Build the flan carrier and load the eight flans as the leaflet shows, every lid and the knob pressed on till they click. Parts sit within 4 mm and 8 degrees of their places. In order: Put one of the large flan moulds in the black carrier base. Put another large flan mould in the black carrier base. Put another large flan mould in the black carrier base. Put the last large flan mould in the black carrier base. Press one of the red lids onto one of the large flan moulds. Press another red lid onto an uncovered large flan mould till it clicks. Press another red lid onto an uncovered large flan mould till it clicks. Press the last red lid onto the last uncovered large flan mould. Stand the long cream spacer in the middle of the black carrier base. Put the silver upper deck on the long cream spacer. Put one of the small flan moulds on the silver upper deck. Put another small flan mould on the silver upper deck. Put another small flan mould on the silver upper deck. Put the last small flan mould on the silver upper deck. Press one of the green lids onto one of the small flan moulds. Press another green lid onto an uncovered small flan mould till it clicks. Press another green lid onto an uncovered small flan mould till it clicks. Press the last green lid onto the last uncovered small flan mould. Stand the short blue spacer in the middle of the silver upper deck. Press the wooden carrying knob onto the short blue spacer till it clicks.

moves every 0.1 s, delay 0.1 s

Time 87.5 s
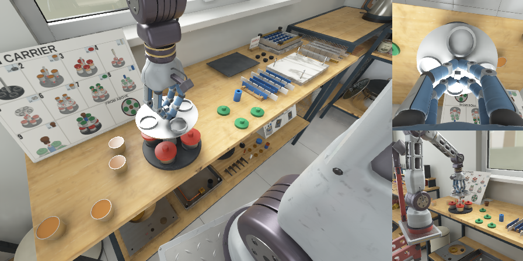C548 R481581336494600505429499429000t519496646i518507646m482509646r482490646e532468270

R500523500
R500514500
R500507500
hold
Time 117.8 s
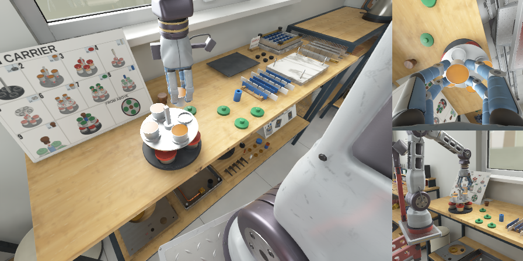C548 R490575345500600500525500403025t519480646i518521646m482520646r482480646e531468273

R499515500
R499507500t499509497
R500503500t499505498i501491497m501493497r501508497
hold
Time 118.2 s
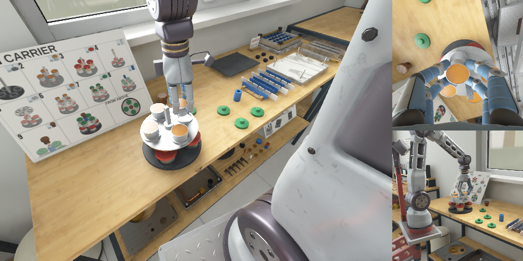C548 R490581345500600500525500403025t519480646i518521646m482520646r482480646e530468275

Ri501491497
Ri501492497m501493498r501508498
hold
hold
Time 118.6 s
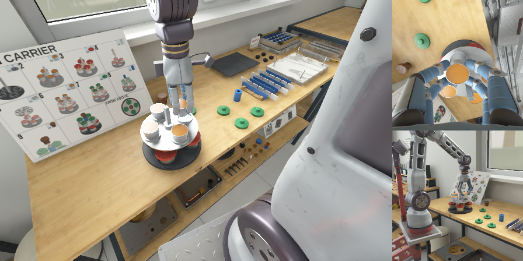C548 R490581345500600500525500403026t519479646i518521646m482520645r482480646e530468275

R503501500
R506503500
R507504500
R505505500
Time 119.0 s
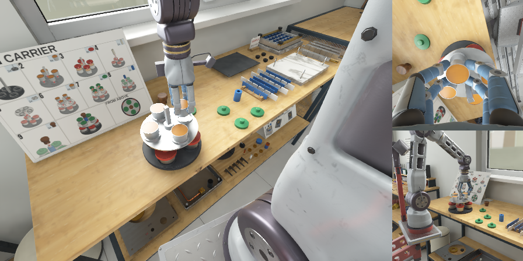C548 R491582345500600500525500403026t519479646i518521646m482520645r482480646e530468275

R503507500
R501509500
R500510500
R500509500
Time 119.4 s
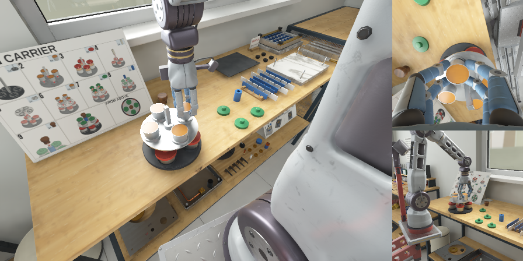C548 R493584345500600500525500403026t519479646i518521646m482520645r482480646e530468276

R500506500
hold
R500500500
hold
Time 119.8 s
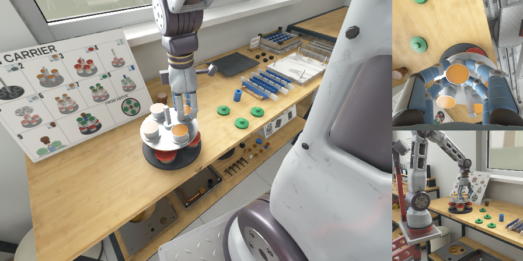C548 R493587345500600500525500403026t519479646i518521646m482520645r482480646e529469278

hold
Rt500503499i500496499m500496499r500504499
R500499500t500499500i500499500m500499500r500501500
R500498500i500501500m500501500r500499500
Rt500499500
R500498500i500501500m500501500r500499500
R500497500t500499500i500501500m500501500r500499500
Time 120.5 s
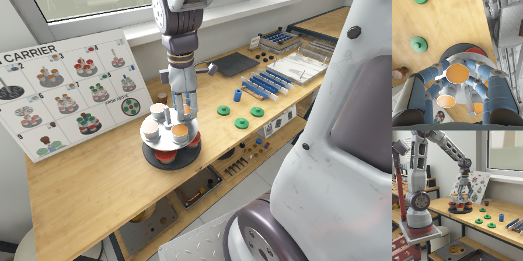C548 R493587345500600500525500403030t519477646i518523646m482522646r482478646e529469277

R501488501500501500500t500495500i500505500m500506500r500495500
R503479503500502500500t500492500i500508500m500509500r500491500
R512477510500505500500i500506500m500507500r500493500
R522483519500508500500
